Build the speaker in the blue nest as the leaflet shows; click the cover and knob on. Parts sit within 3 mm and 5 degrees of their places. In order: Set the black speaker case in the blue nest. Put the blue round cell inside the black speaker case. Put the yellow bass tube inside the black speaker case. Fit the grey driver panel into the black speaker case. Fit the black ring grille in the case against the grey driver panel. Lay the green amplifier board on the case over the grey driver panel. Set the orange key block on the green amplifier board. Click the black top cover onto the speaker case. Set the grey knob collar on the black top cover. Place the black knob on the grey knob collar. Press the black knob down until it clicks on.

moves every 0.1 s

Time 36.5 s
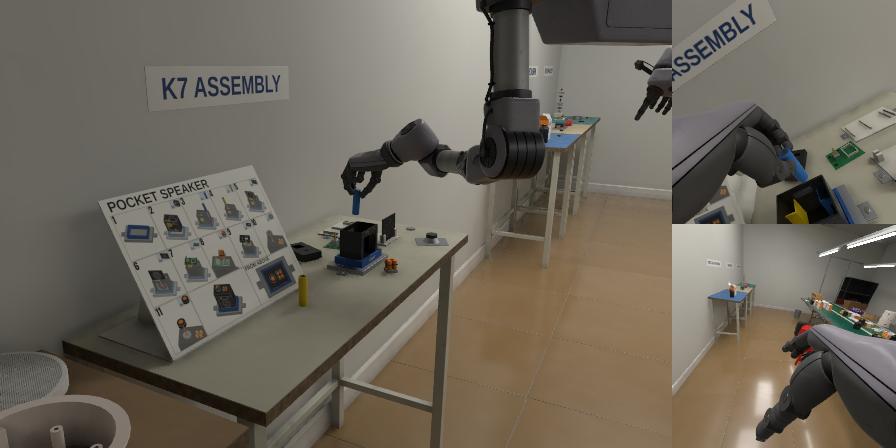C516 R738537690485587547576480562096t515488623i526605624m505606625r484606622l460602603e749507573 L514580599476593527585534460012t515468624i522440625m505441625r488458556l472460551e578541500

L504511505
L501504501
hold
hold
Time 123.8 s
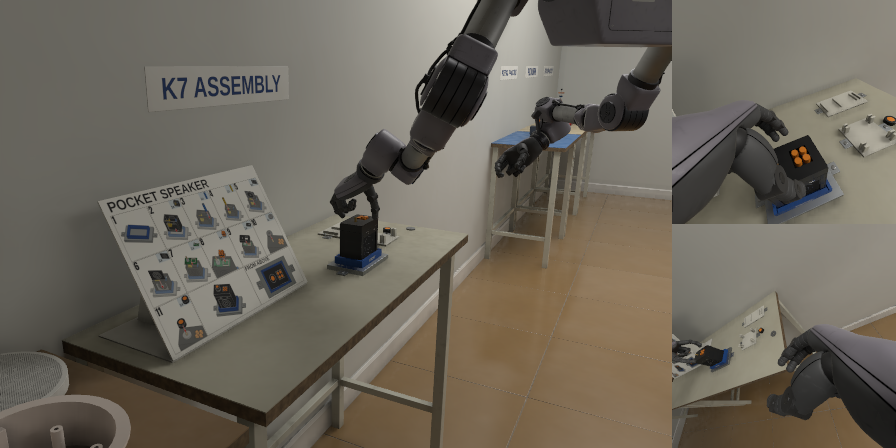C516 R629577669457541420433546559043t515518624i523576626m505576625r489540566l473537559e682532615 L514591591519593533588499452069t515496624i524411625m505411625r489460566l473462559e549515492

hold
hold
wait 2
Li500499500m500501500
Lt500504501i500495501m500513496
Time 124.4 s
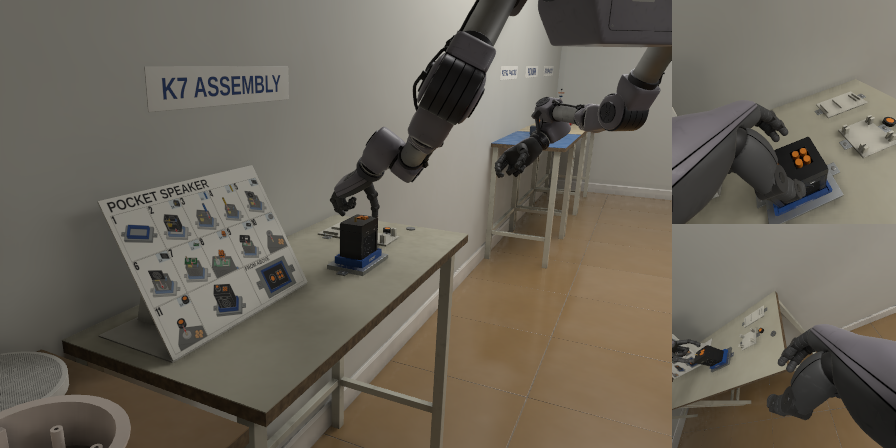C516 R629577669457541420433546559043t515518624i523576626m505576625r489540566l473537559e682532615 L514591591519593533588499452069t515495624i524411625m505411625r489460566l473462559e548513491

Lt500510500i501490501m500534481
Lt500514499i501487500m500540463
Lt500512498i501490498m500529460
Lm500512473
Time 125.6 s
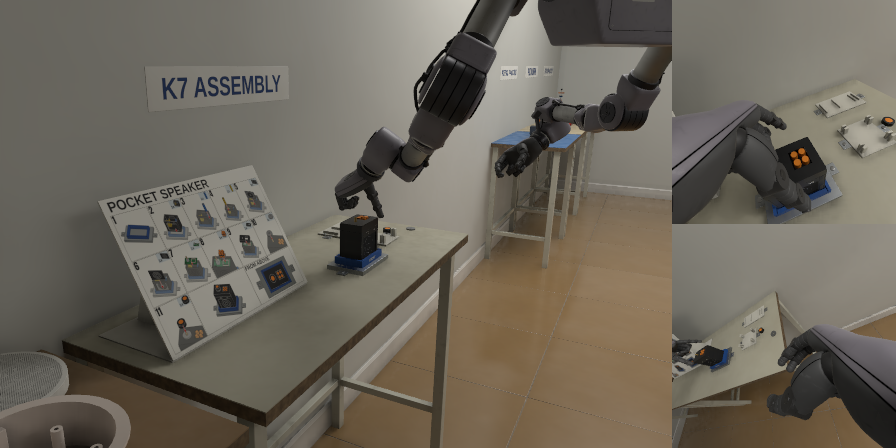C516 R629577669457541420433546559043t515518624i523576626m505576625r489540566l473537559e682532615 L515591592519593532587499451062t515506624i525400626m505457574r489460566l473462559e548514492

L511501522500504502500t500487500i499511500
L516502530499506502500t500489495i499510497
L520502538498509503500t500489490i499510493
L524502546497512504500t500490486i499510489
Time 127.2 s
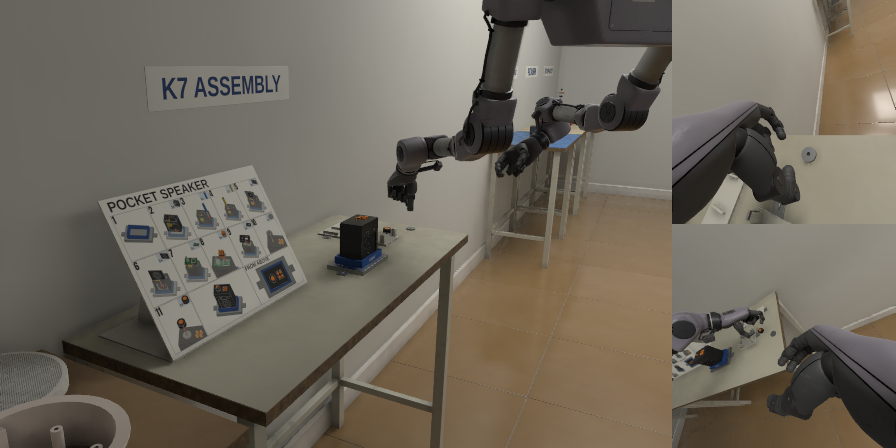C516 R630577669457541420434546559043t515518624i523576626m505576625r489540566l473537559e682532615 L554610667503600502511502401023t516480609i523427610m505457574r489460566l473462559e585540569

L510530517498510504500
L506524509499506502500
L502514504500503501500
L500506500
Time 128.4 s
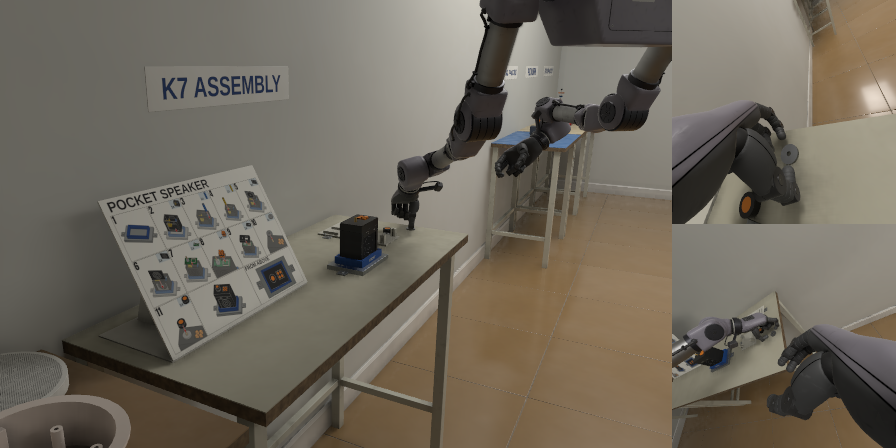C516 R629577669457541420433546559043t515518624i523576626m505576625r489540566l473537559e682532615 L557625670500600500502500400023t515480609i523427610m505457574r489460566l473462559e582534582

L500511500
L500506500
hold
hold
Lt500497500i500501500
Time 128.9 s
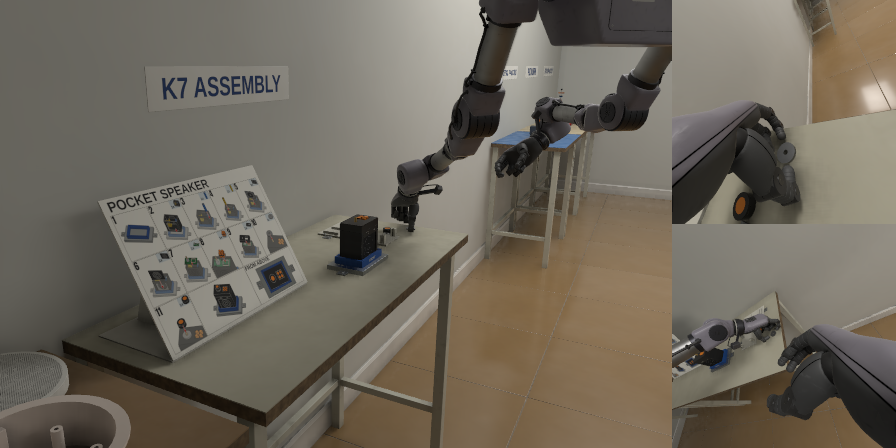C516 R629577669457541420433546559043t515518624i523576626m505576625r489540566l473537559e682532615 L557627670500600500502500400023t516480608i523428609m505457574r489460566l473462559e581533585

Lt500494500i500504500
hold
Li500504501
Li500504501
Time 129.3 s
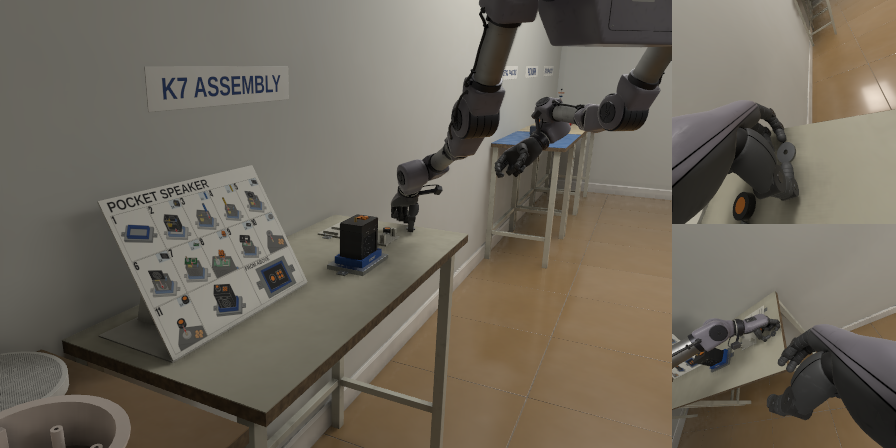C516 R629577669457541420433546559043t515518624i523576626m505576625r489540566l473537559e682532615 L557627670500600500502500400016t516475608i523432609m505457574r489460566l473462559e581533585

Li500504501
Lt500499500i500504500
Lt500498500i500505500
Lt500501500i500500501
Lt500499500i500502500m500500499r500500499
L501501498t500497499i500503499m500500497r500500497l500500498
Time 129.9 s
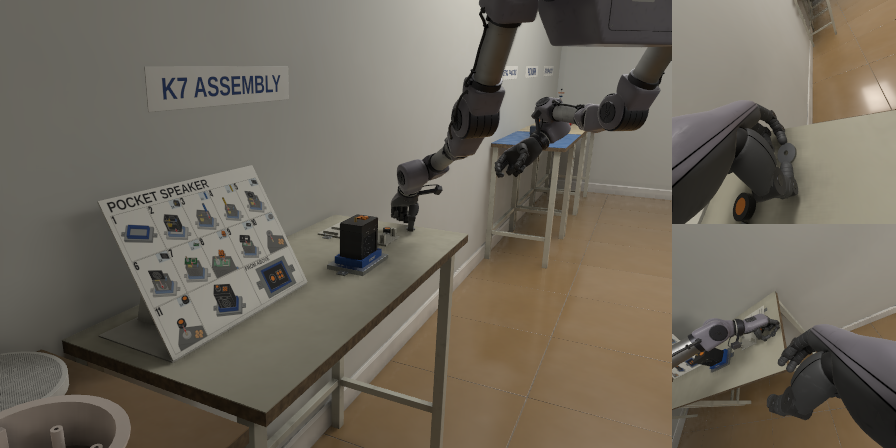C516 R629577669457541420433546559043t515518624i523576626m505576625r489540566l473537559e682532615 L557627670500600500502500400013t516475608i522436609m505457574r489460566l473462559e581533585

L501494498
L500486497499499500500t501496499i500504499m500500497r500500497l500500497
L498479494500497500500t501495499i500504498m500500497r500500497
L495474490500495500500i500505498m500500497l500500498
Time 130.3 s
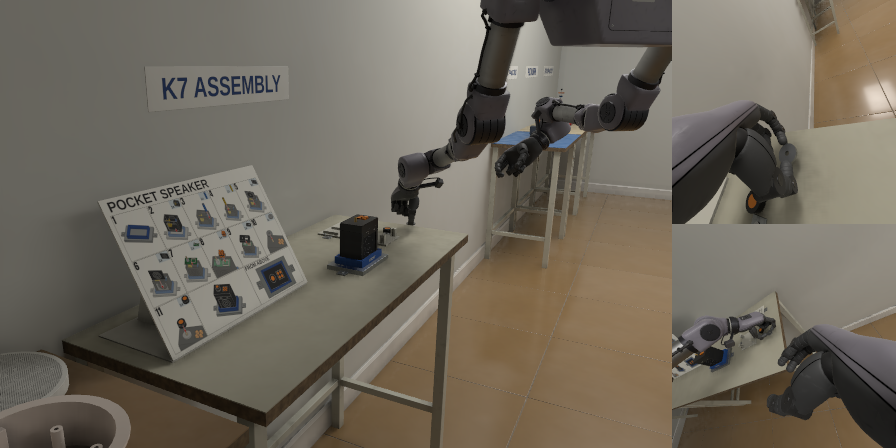C516 R629577669457541420433546559043t515518624i523576626m505576625r489540566l473537559e682532615 L556620669500600500505500400012t516474608i522436609m505457570r489460562l473462556e583536579

L489468480500492499500t501494499i500506498m500500497r500499497l500500498
L484463471501489498500t501493498i500507498m500500497l500500498
L479463462501486498500t501492497m500500497r500499497l500499498
L476466456500484498500
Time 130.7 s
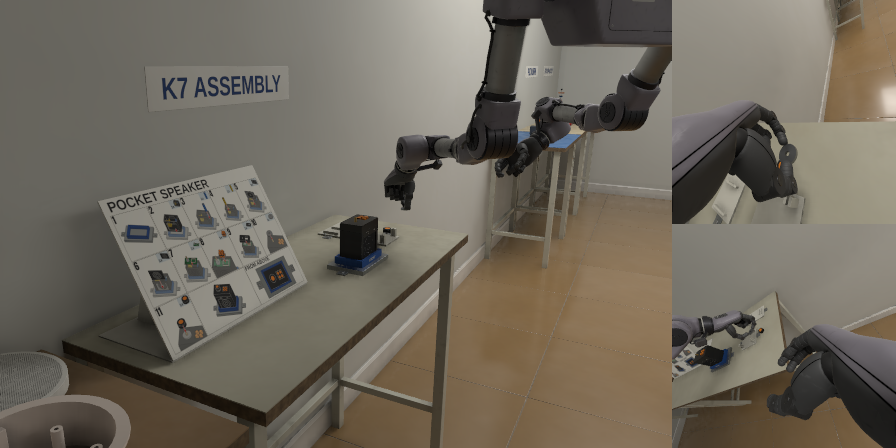C516 R629577669457541420433546559043t515518624i523576626m505576625r489540566l473537559e682532616 L549605655502600501522501403012t515473609i522437610m505456566r488459558l473462554e585541562

L474471453500484498500i500507496m500500497r500499498l500499498
L473474452500484498500
L472477448500483498500
L472480448501482498500m500499499r500499499l500499499
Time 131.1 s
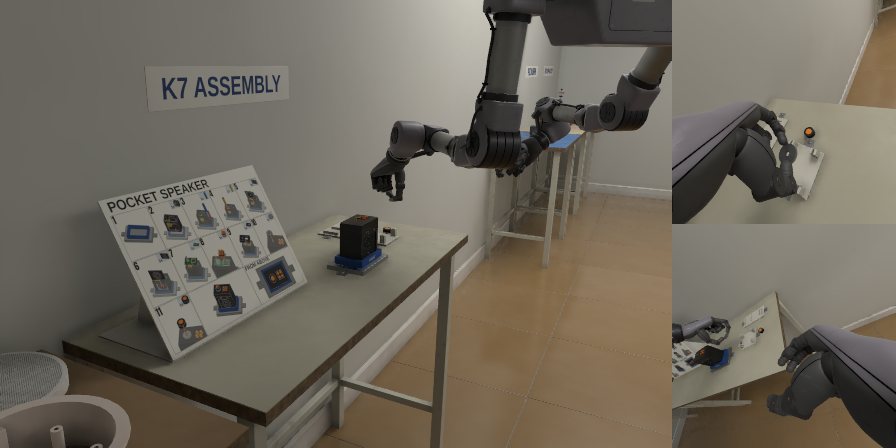C516 R629577669457541420433546559043t515518624i523576626m505576625r489540566l473537559e682532616 L538594635505600503545500411012t515473608i522437610m505456564r488458557l473461552e581543541

L472483448501482498500
L471485447500482498500
L470488446500482498500
L472490448500483498500
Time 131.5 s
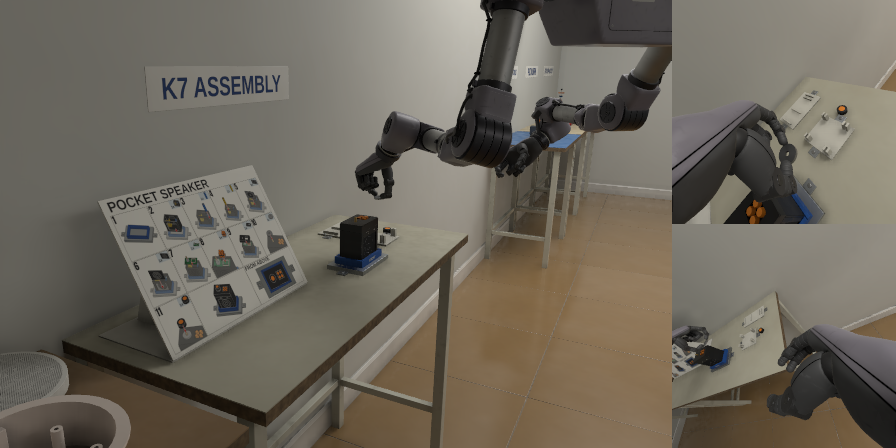C516 R629577669457541420433546559043t515518624i523576626m505576625r489540566l473537559e682532615 L526588613507600505566499425012t515473608i522437610m505456563r488457556l472460551e569537518

L473493449501483498500
L473495449501482498500
L476499455500483498500
L480502465500486499500
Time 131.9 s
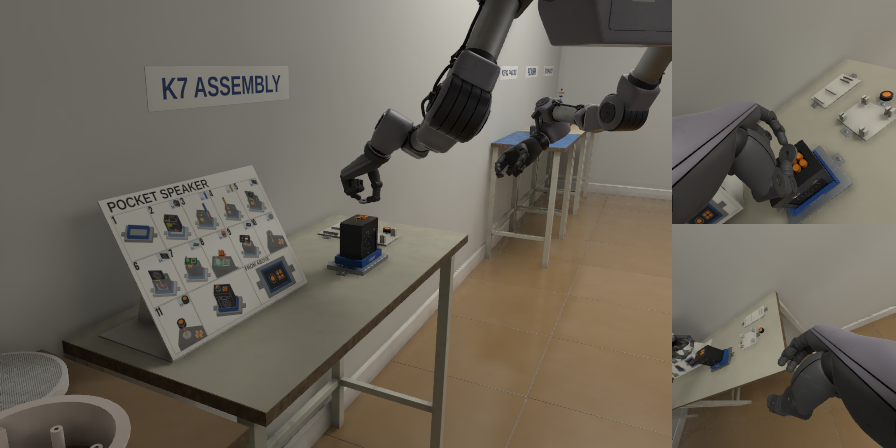C516 R629577669457541420433546559043t515518624i523576626m505576625r489540566l473537559e682532615 L516587593508599508583498444012t515473608i522437610m505456563r488457556l472460551e553522498

L485506473500488499500
L490508481500491499500
L495506490
L498503497
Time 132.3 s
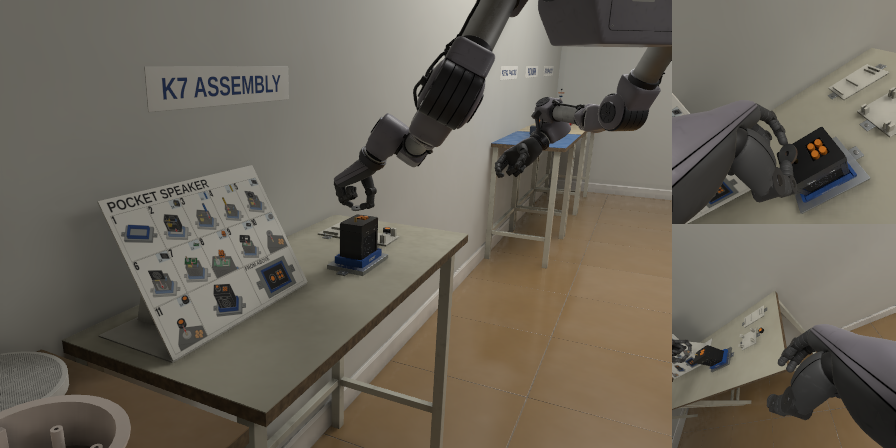C516 R629577669457541420433546559043t515518624i523576626m505576625r489540566l473537559e682532615 L512589586508599509588497452012t515473608i522437610m505456563r488457556l472460551e548515494

hold
L500500500
L500500500501500500500
L500503500504500498500
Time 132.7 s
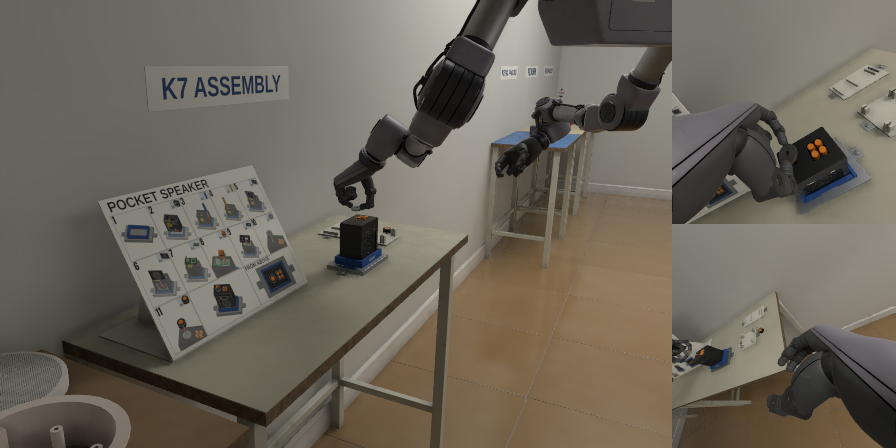C516 R629577669457541420433546559043t515518624i523576626m505576625r489540566l473537559e682532615 L512589586508599510588498452012t515473608i522437610m505456563r488457556l472460551e548515494

L499506499507500497500
L498509499507500497500
L499511499506500498500
L500510500
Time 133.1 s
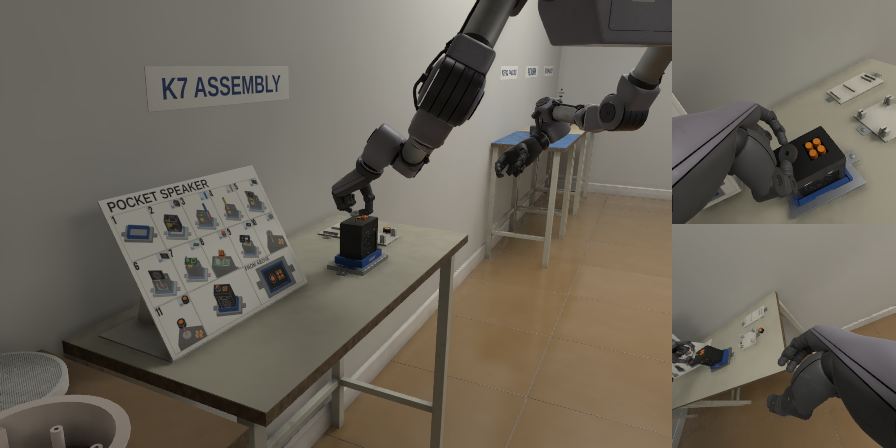C516 R629577669457541420433546559043t515518624i523576626m505576625r489540566l473537559e682532615 L512593586512597519588499452012t515473608i522437610m505456563r488457556l472460551e548514492

L500506500501499499500
L500503500
L499504500500500500500
L500504500
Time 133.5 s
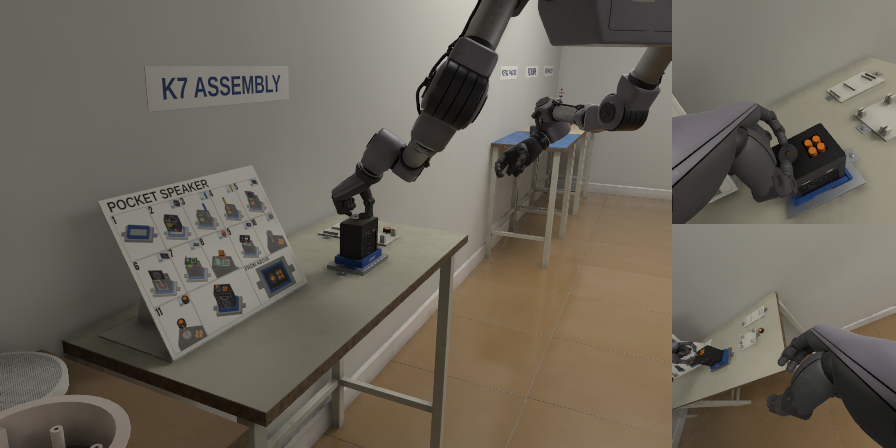C516 R629577669457541420433546559043t515518624i523576626m505576625r489540566l473537559e682532615 L511595586512597519588498452012t515474608i522437610m505456563r488457556l472460551e550516493

L500503500
L500503500
L500504500
L500504500
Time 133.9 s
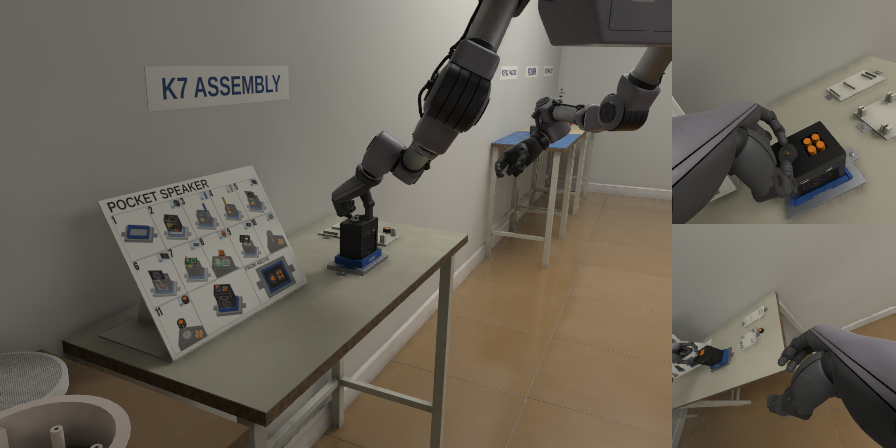C516 R629577669457541420433546559043t515518624i523576626m505576625r489540566l473537559e682532615 L511596586512597519588498452012t515474608i522437610m505456563r488457556l472460551e551517493

L500503500
L500502500
hold
hold
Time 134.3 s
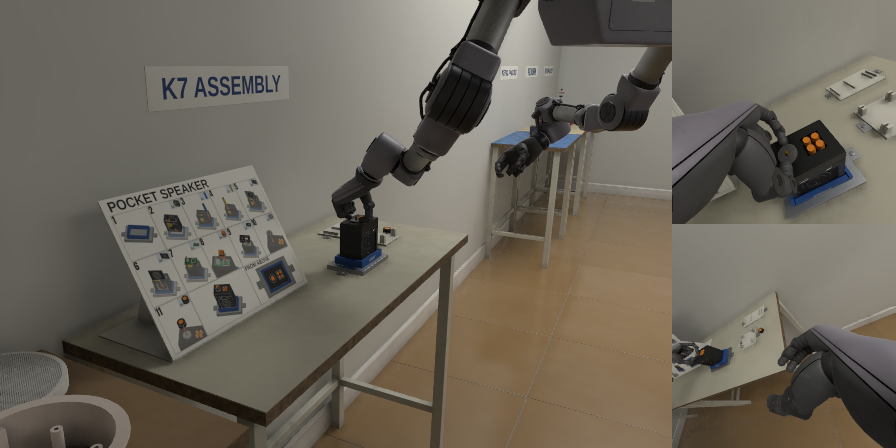C516 R629577669457541420433546559043t515518624i523576626m505576625r489540566l473537559e682532615 L511597586512597519588498452012t515474608i522437610m505456563r488457556l472460551e551518494

hold
Lt501496499i500504499
Lt499500500i500501500
Lt500501500i500499500
hold
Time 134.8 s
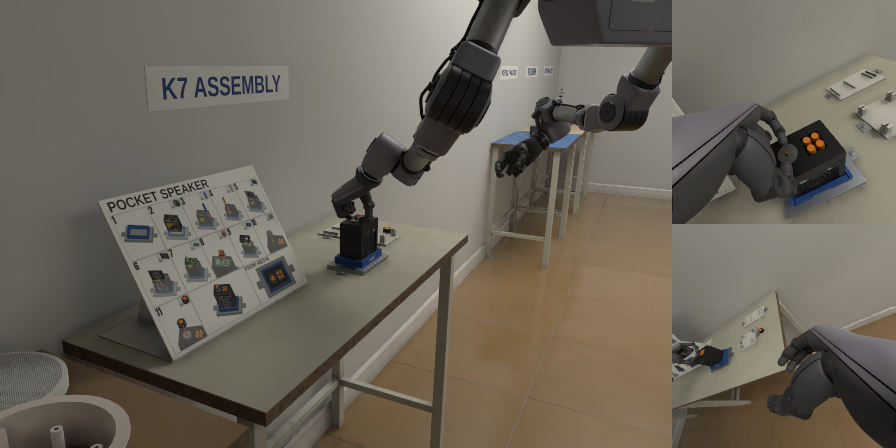C516 R629577669457541420433546559043t515518624i523576626m505576625r489540566l473537559e682532615 L511597586512597519588498452013t515474609i522437610m505456563r488457556l472460551e551518494

Lt500502500i500498500
Lt500504500i500494500m500501505r500502504l500501504
Lt501506500i501492500m500500506r500501505
Lt501503500m500500506r500501505l500501505
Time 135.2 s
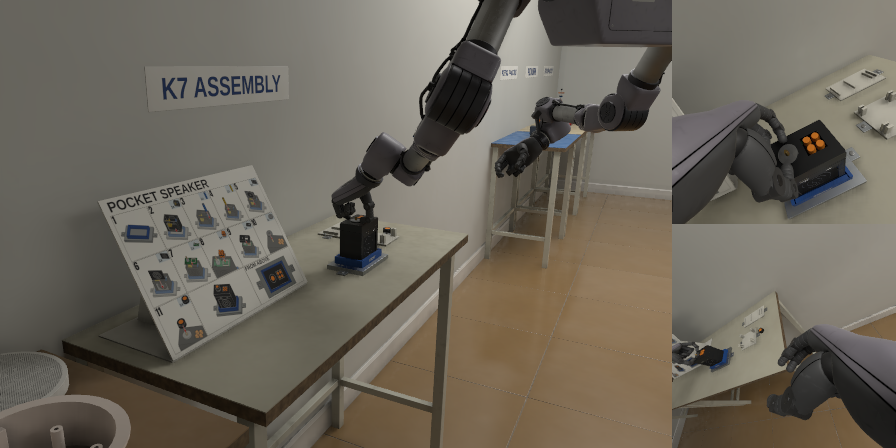C516 R629577669457541420433546559043t515518624i523576626m505576625r489540566l473537559e682532615 L511597586512597519588498452019t515478608i523431610m505456567r488459559l473461554e551518494

Lm500500506r500501506l500501504
Lm500501505l500501504
L500496500
L500489500m500500502
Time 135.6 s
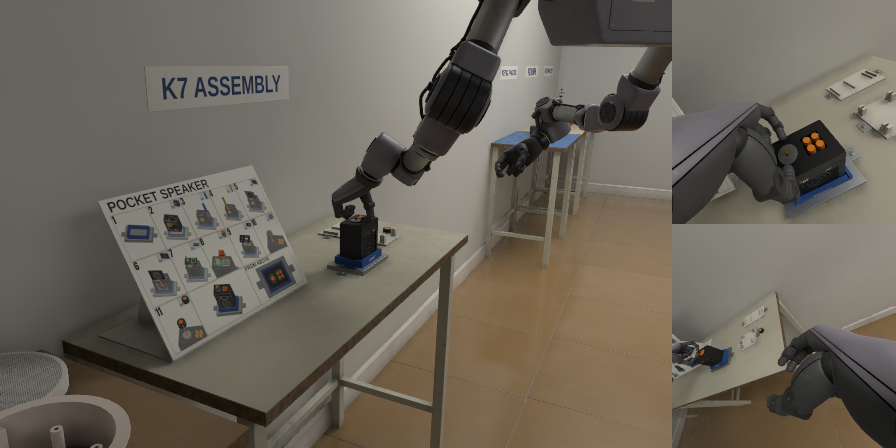C516 R630577669457541420433546559043t515518624i523576626m505576625r489540566l473537559e682532615 L512596586512597519588498452022t516479608i523428610m505457573r489460565l473462559e551517494

L500485500r500500501
L500485500
L500490500
L500495500
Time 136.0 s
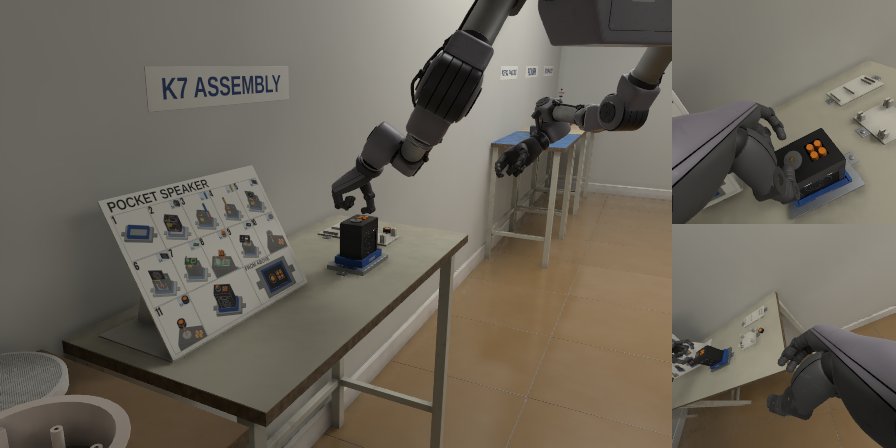C516 R629577669457541420433546559043t515518624i523576626m505576625r489540566l473537559e682532615 L511591586512597519588499452022t516479609i523428610m505457574r489460566l473462559e546512492

hold
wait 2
Lt500501501i500499502m500500501
Lt500505508i500492510m500499512
Lt499516514i501480515m500488532
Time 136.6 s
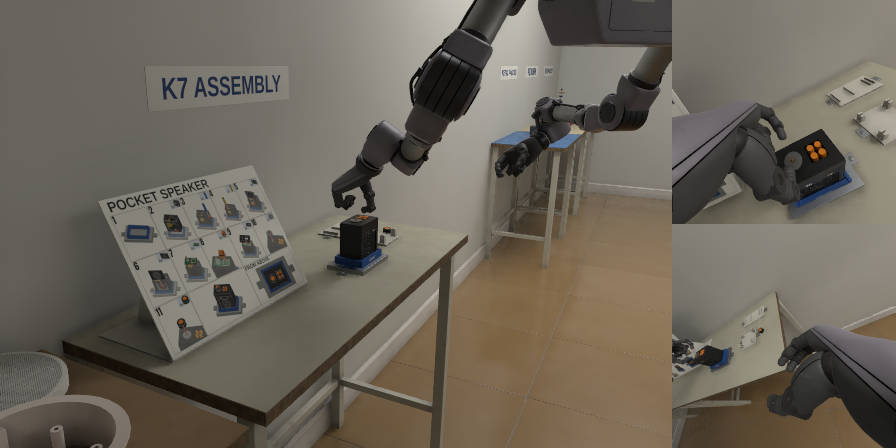C516 R629577669457541420433546559043t515518624i523576626m505576625r489540566l473537559e682532615 L511590586512597519588498452025t515481611i523425614m505457578r489460566l473462559e546512492

Lt500527513i502474512m500458546
Lt500525506i502480504m500445535
Lm500452517
Lt500508499i500496499m500473503
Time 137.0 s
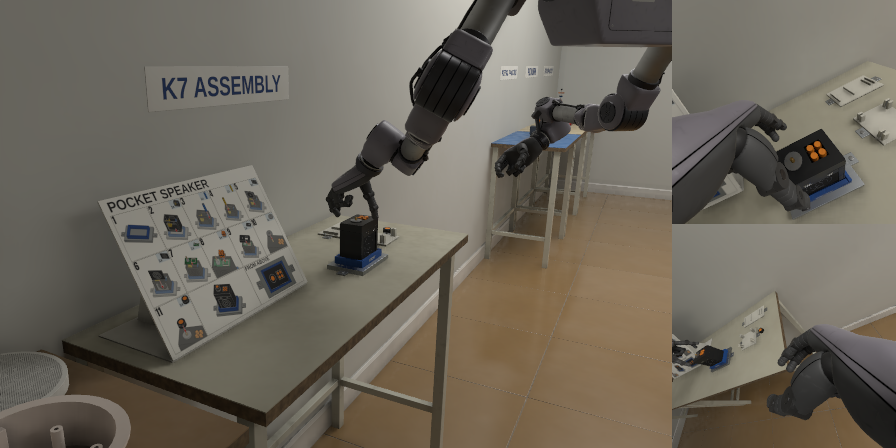C516 R629577669457541420433546559043t515518624i523576626m505576625r489540566l473537559e682532615 L511590586512597519588498452092t515509623i525400626m505404625r489460566l473462559e546512492

hold
Li501494498m500497499
hold
L502499505t500492501i500503500m500503499
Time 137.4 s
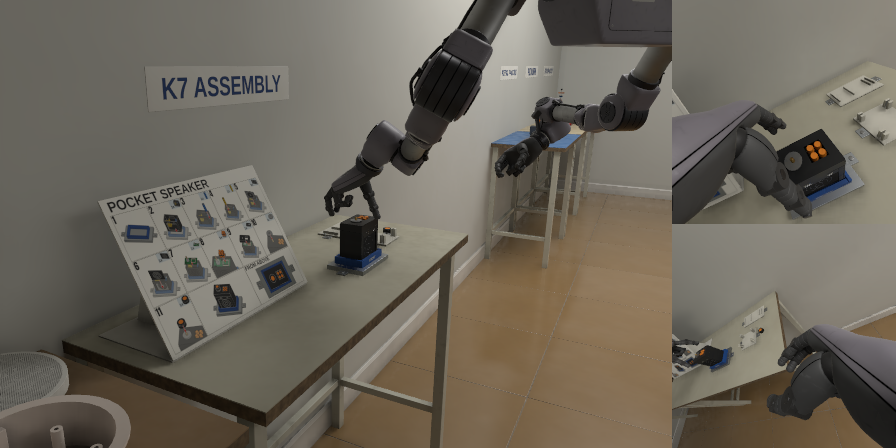C516 R629577669457541420433546559043t515518624i523576626m505576625r489540566l473537559e682532615 L511590586512597519588498452096t515512623i526396625m505394625r489460566l473462559e546512492

L505498515500501500500t500489501i499507500m500507500
L509497527t500487501i499509500m500509500
L512496536500502500500t500489500i499507499m500510500
L516495545499503501500t500489500i499507499m500511500
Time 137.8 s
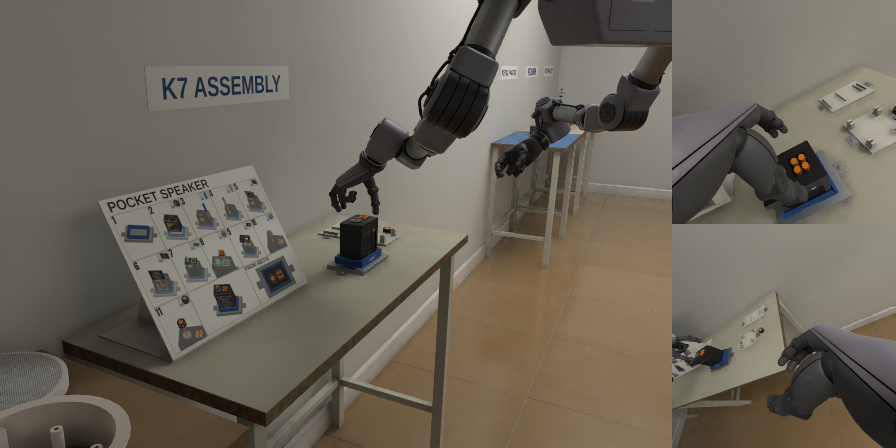C516 R629577669457541420433546559043t515518624i523576626m505576625r489540566l473537559e682532615 L515589596513597519587498451078t515498624i525407626m505404625r489460566l473462559e553522498

L518495552499505501500t500489500i499508500m500511500
L520496557499505501500t500489500i499510500m500511500
L519498557499505501500t500489500i499510500m500511500
L520501558500506501500t500497500i499511500m500511500
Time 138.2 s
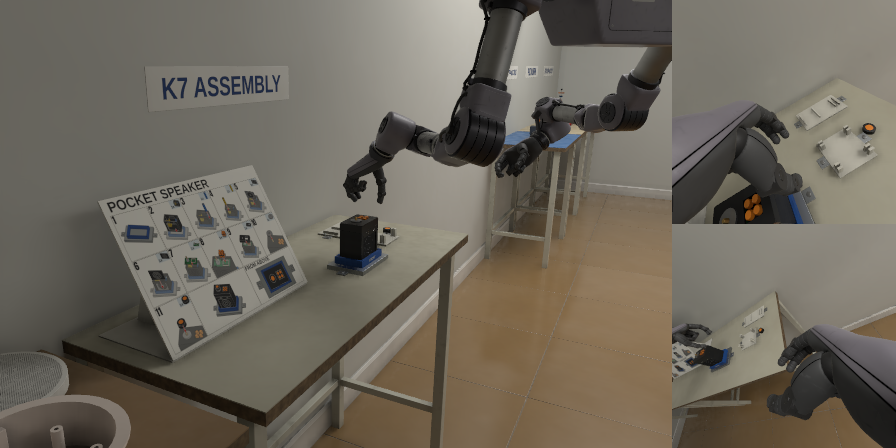C516 R629577669457541420433546559043t515518624i523576626m505576625r489540566l473537559e682532615 L523588619512598517584499445052t515485624i524418625m505418625r489460566l473462559e567538521

L520505558500507501500t500498500i500505500m500505500
L519510556499506501500t500498500i500504500m500504500
L519516555499506501500t500496500m500501500r500500499
L518524552499506501500t500501500r500500501
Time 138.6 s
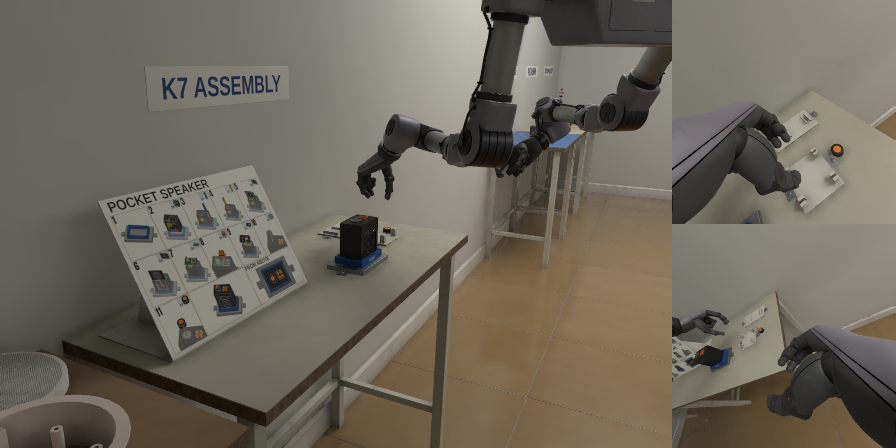C516 R629577669457541420433546559043t515518624i523576626m505576625r489540566l473537559e682532615 L531592643513598514578499437042t515482624i523425625m505425625r489460566l473462559e578543547

L517532545500506501500t500501500r500500501
L514537535500505501500t500496500i500503500m500503500r500500499
L510538525500503501500t500499500i500501500m500501500r500500499
L506534516t500497500i500501500m500501500
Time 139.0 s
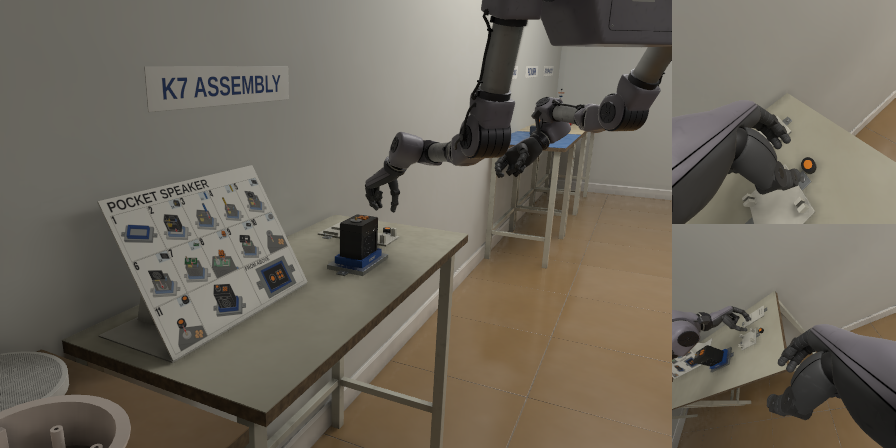C516 R630577669457541420433546559043t515518624i523576626m505576625r489540566l473537559e682532615 L537606659513598512573499432038t515480624i523427625m505426625r489460566l473462559e582541564

L503527508501501501500t500501500i500499500m500499500
L501518503i500499500
L500508500500500500500
hold
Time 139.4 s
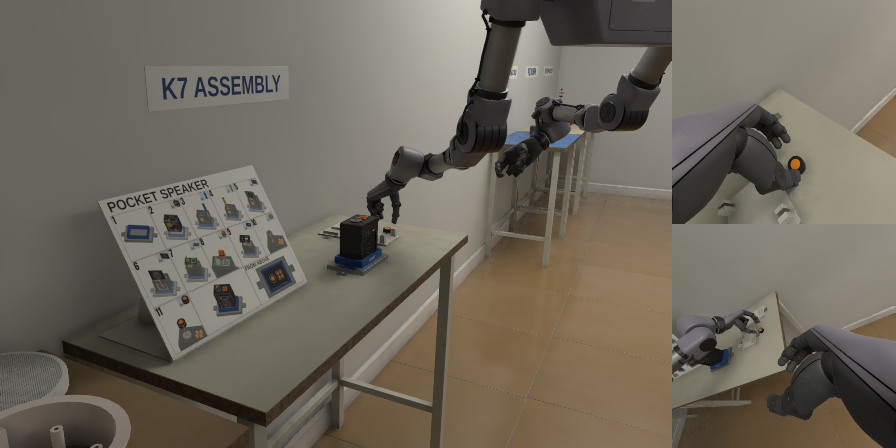C516 R629577669457541420433546559043t515518624i523576626m505576625r489540566l473537559e682532615 L538614662512598513572500431040t515481624i523426625m505425625r489460566l473462559e581539569

hold
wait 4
L499500500
hold
hold
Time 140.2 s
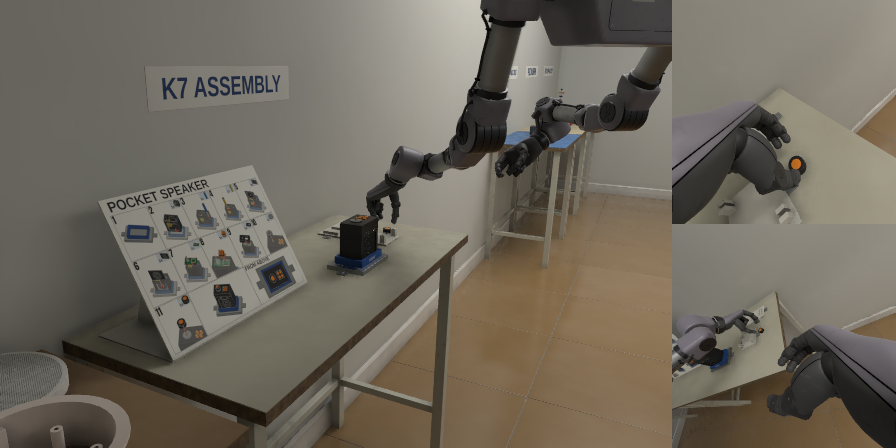C516 R629577669457541420433546559043t515518624i523576626m505576625r489540566l473537559e682532615 L538614662512598513572500431040t515481624i523426625m505425625r489460566l473462559e581539569

hold
L501505498
L502510497
L502513498
L502513501
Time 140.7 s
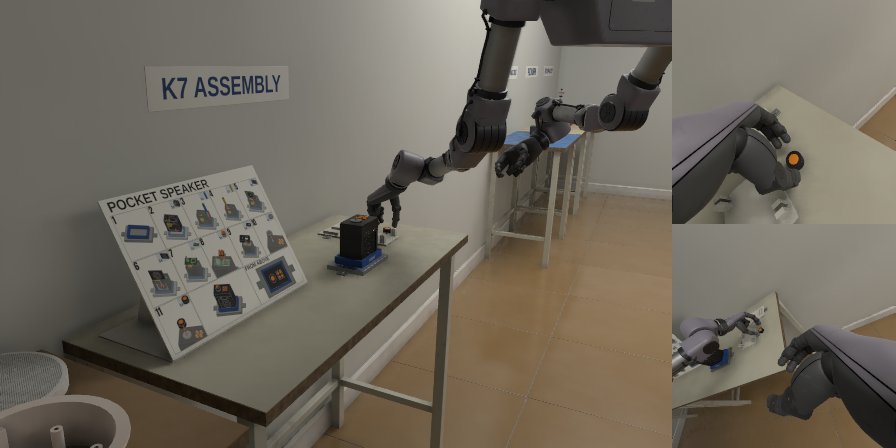C516 R630577669457541420433546559043t515518624i523576626m505576625r489540566l473537559e682532615 L538618661512598512572500431040t515481624i523426625m505425625r489460566l473462559e581539570

L501512502
L502511501
L501506500
hold
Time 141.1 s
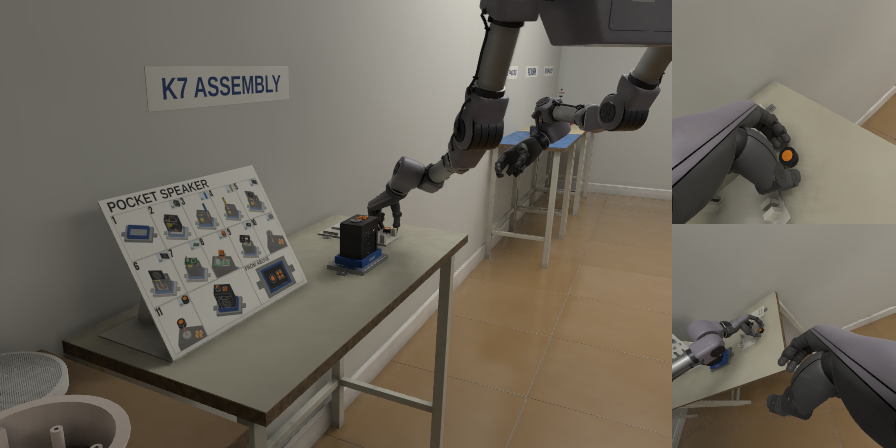C516 R629577669457541420433546559043t515518624i523576626m505576625r489540566l473537559e682532615 L539622662512598513572500431040t515481624i523426625m505426625r489460566l473462559e580538572

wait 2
Lm500500501
Lt500496500i500504500m500503501
Lt500495500i499505500m500504500
Lt500495500i499505500m500505500
Lt500496500i499505500m500506500
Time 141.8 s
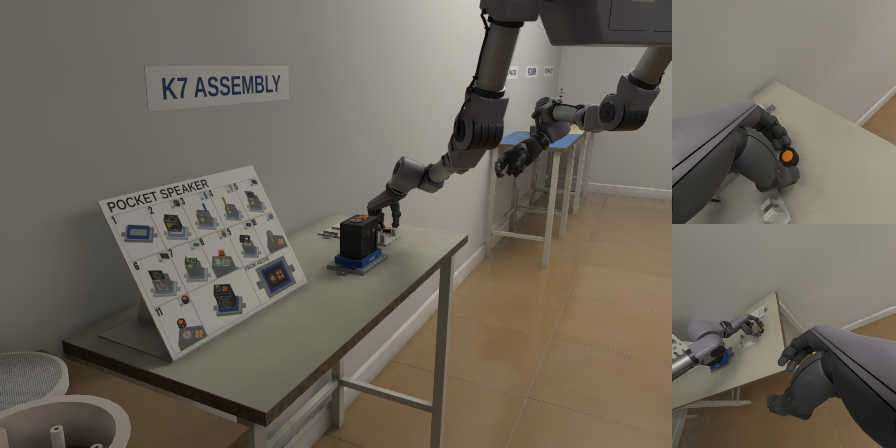C516 R629577669457541420433546559043t515518624i523576626m505576625r489540566l473537559e682532615 L539622662512598513572500431032t515476624i522430626m505429625r489460566l473462559e580538572

Lt500496500i499506500m500505500
Lt500496500i499506500m500505500
Lt500496500i499506500m500505500
Lt500501500i500501500m500505500
